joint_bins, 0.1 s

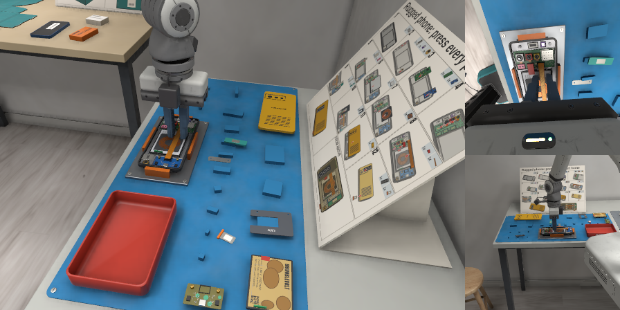R joints -26 44 111 0 26 -46, 506 213 36, -1 -1 -100, 95 -31 0, 14. Torso joints 545. Camera 502 -311 407, 17 75 -64, 98 -18 5

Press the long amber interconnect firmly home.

128 127 128 128 129 128 33 128
